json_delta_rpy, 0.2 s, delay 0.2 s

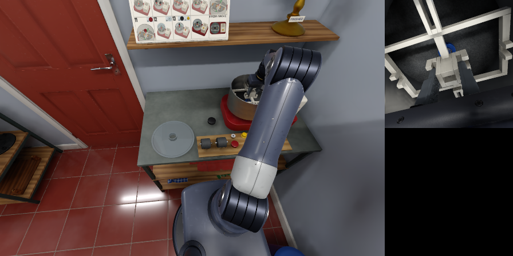R 618 -261 202, 19 0 -98, 2 100 1, 31. Base. Camera 14 145 773, 57 -6 -82, -11 -99 0

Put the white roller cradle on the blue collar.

{"arm": {"position": {"x": 0.1, "y": -0.4, "z": -5.5}, "grip": 0.18}}
